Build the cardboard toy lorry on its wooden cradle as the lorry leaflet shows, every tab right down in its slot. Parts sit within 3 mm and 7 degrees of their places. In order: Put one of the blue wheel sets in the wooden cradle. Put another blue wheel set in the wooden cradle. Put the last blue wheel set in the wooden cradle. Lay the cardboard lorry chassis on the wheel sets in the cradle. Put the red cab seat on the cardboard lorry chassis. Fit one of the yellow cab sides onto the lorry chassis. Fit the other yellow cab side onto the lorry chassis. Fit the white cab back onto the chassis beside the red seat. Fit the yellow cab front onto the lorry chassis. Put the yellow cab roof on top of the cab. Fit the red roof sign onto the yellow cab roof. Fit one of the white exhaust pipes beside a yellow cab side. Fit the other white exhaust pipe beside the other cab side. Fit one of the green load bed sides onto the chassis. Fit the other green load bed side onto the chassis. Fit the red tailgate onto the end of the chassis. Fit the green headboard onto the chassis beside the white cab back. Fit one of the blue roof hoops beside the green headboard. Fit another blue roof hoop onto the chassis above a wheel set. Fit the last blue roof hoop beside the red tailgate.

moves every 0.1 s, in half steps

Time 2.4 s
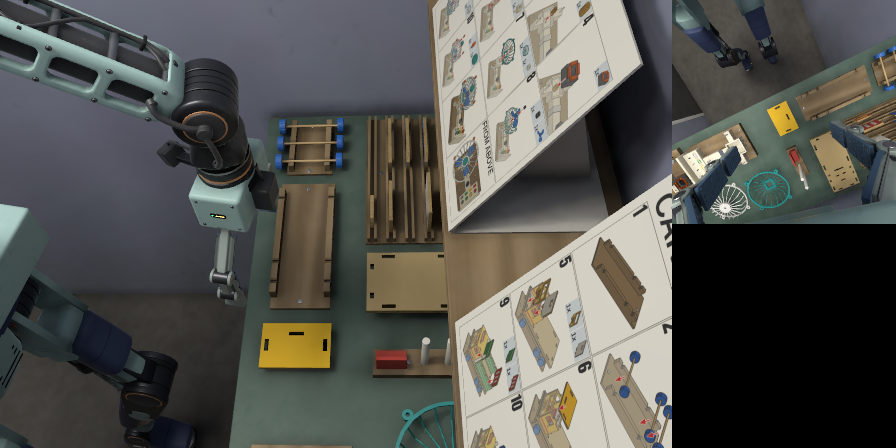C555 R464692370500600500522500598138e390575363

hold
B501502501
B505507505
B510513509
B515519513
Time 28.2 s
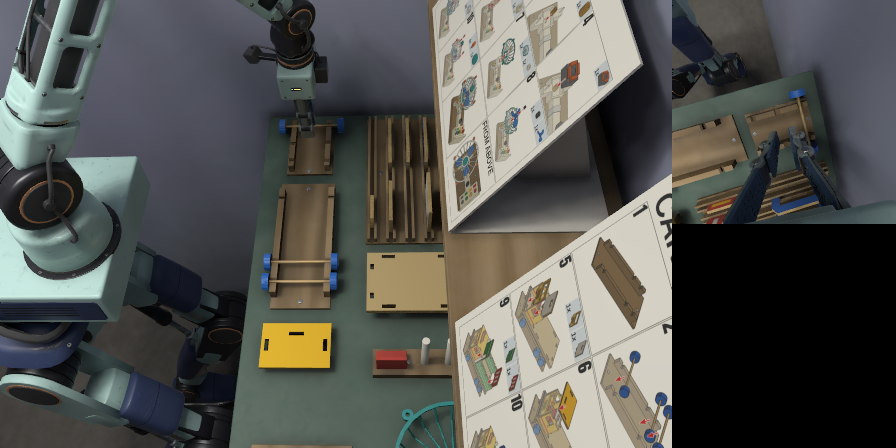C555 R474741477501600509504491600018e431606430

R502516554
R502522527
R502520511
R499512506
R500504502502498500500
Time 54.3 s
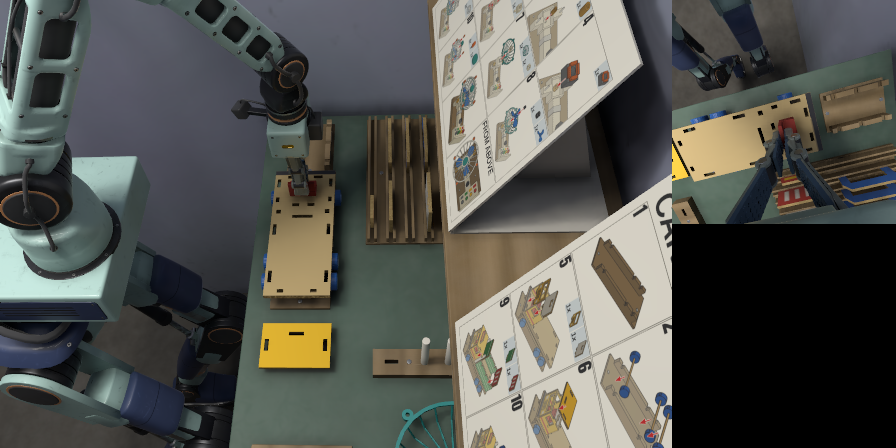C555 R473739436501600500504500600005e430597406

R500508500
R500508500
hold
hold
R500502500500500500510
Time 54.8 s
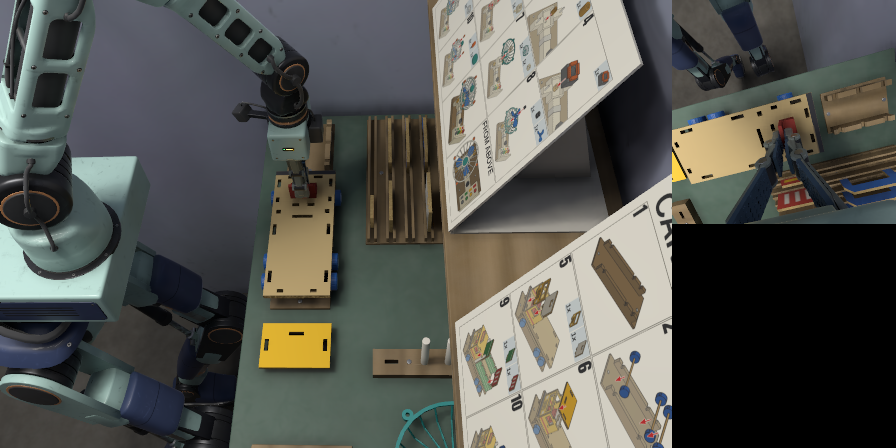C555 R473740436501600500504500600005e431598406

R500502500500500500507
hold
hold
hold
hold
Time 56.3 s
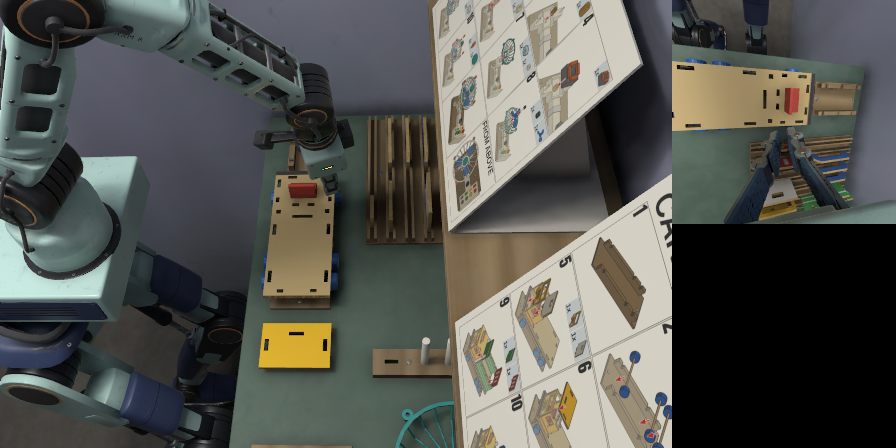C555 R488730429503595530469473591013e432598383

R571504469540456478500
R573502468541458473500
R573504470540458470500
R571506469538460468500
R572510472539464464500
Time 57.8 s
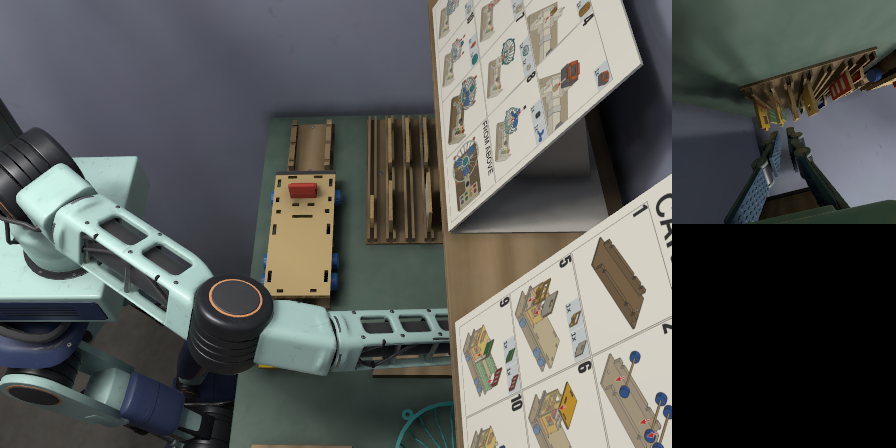C555 R545735413503531595400500504013e460683340

R506506510500500498500
hold
R501500502
hold
hold
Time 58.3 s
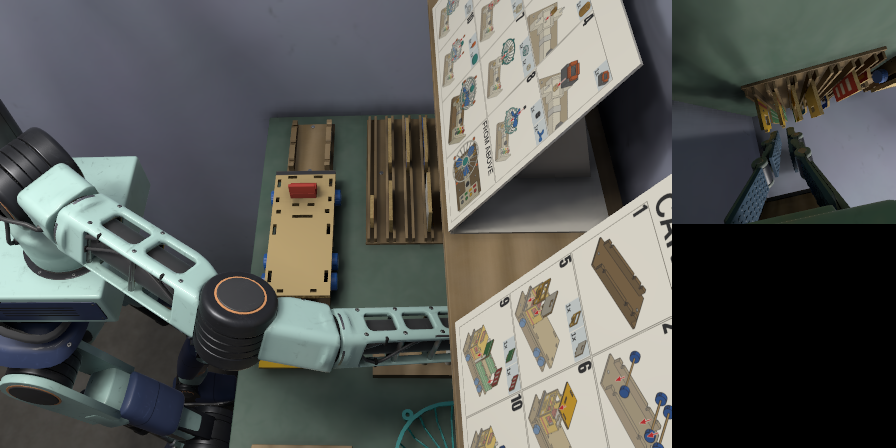C555 R546736415504531595400500504013e461684341

hold
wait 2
R499512512
R500524525
R500530529502502500500
R500528527
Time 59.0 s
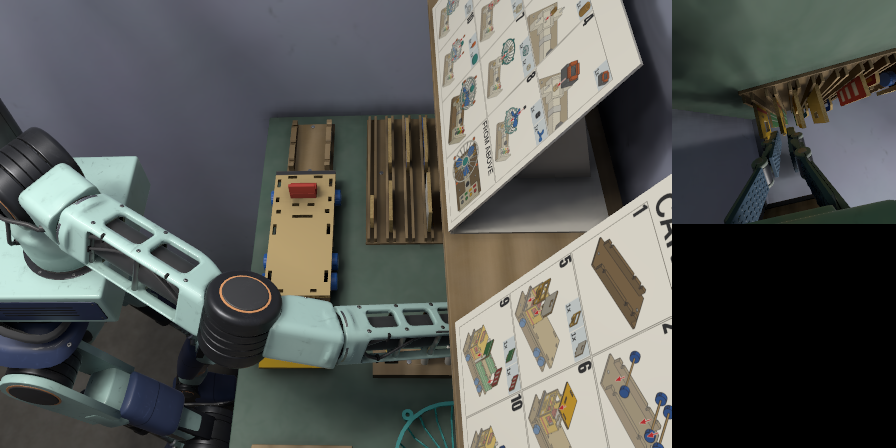C555 R546740419504531595400500504013e462687342

R501522521
R502518517
R500510508498500500500
hold
hold
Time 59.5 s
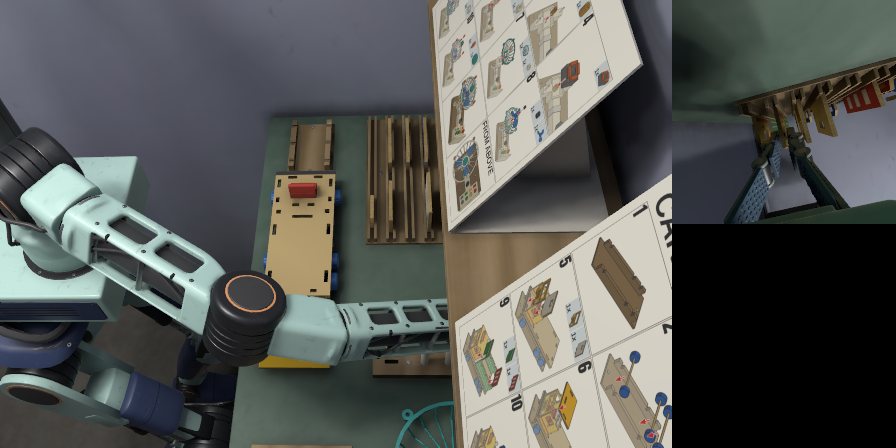C555 R546744422504531595400500505013e462689344

R500500500500500500487
hold
hold
hold
hold
hold
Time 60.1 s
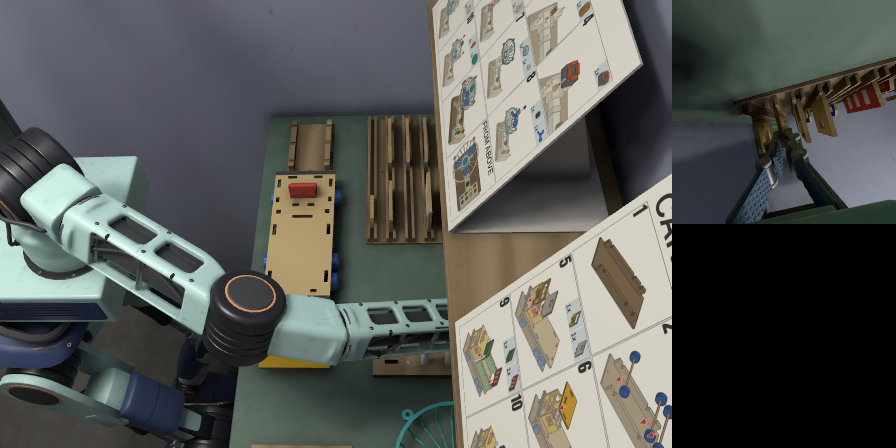C555 R546744422504531595400500505005e462689344

R500486500
R500468500
R498448500502500499500
R494436501505502495500
R481430502510502492500e467476455
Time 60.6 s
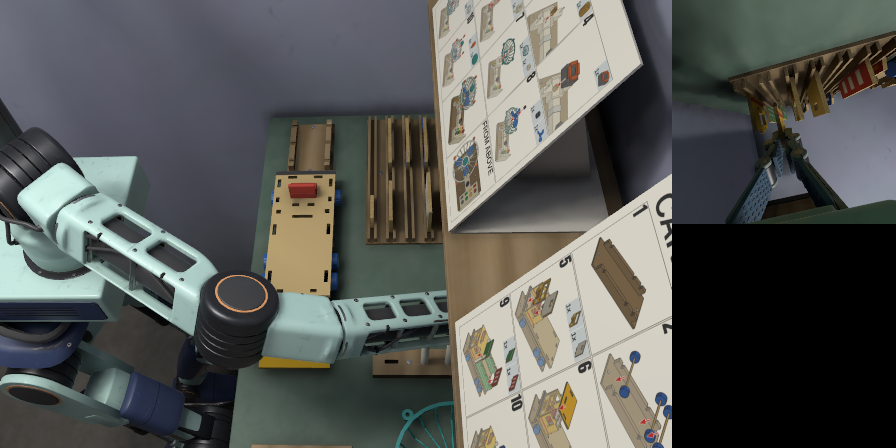C555 R545734423506529595400502505005e460683340

R464434504512502491500
R443450507
R424468511
R404484515
R392496514498498501500
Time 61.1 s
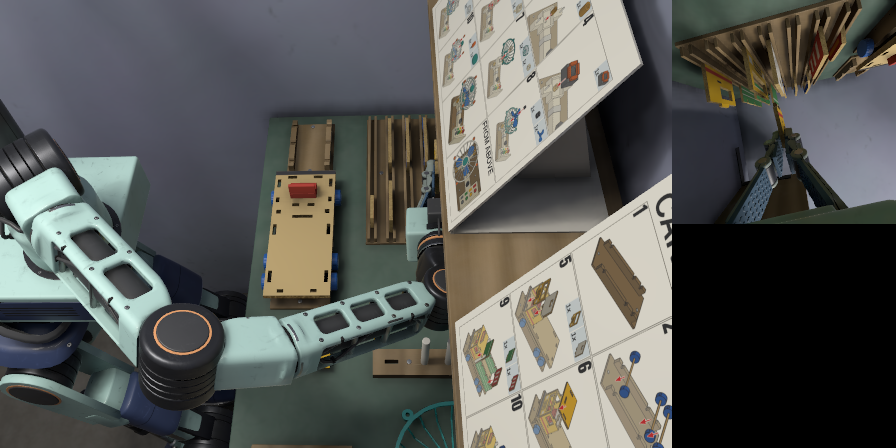C555 R528723425508524597400506507005e446676325

R386504515497496503500
R385508517495496505500
R385512517494496507500
R388514515494496507500
R398514513497496505500
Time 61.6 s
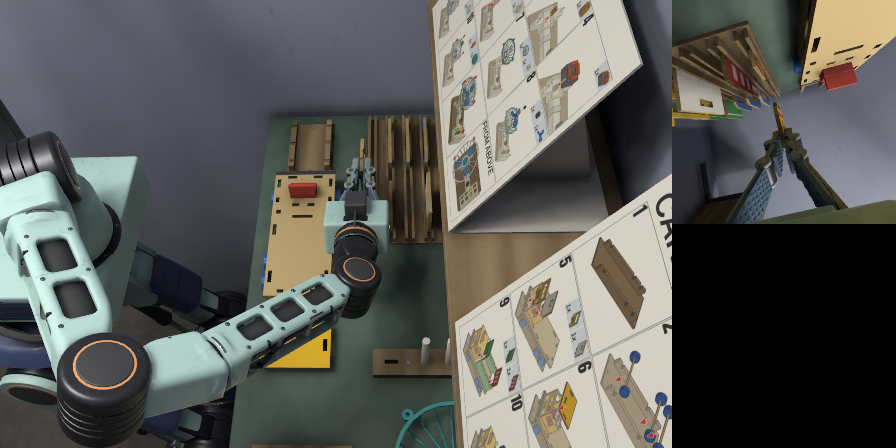C555 R497725430506529596400502506005e430669314

R420516510497496503500
R449524507
R477528503498498501500
R492524500
R498514501
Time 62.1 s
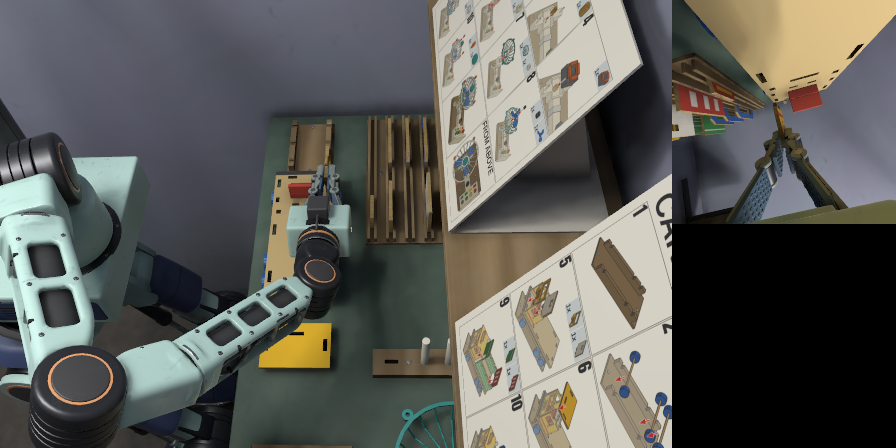C555 R485731432504530595400500504005e425670311

hold
R500502500
hold
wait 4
R500502500
R502506500
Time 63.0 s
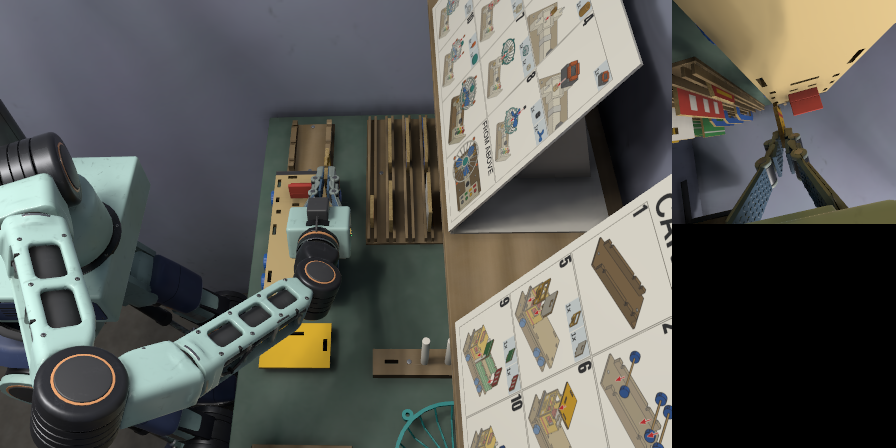C555 R485732432504531595400500504005e425670311

R502508500
R500510500
R500510500
R500512500
R500510500
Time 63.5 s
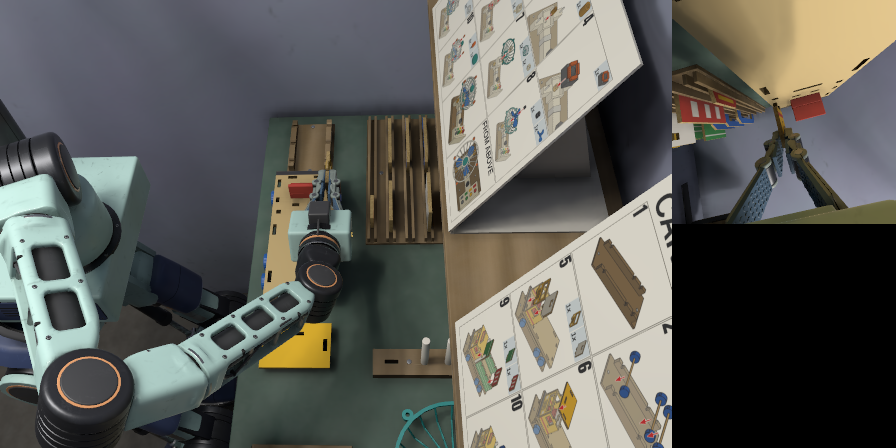C555 R485734432504530595400500504005e426672311

R500508500
R500508500
R500506500
R500504500
hold
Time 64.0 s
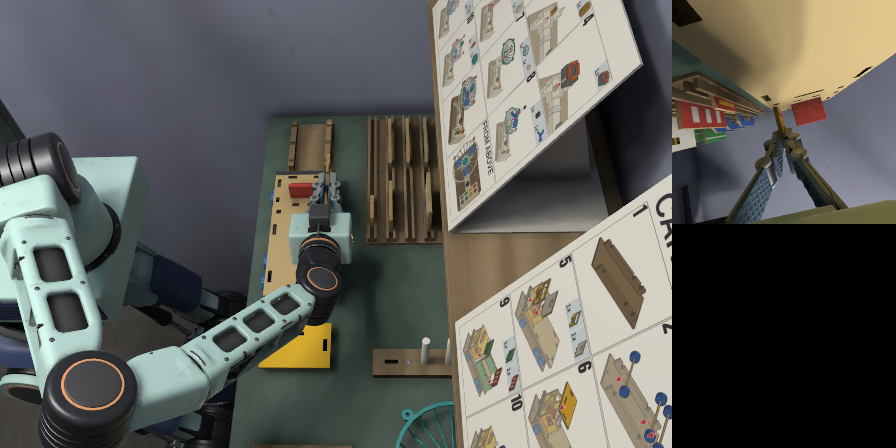C555 R485736432504530595400500504005e426673311

hold
R500502500500500502510
R500502500500500502507
hold
hold
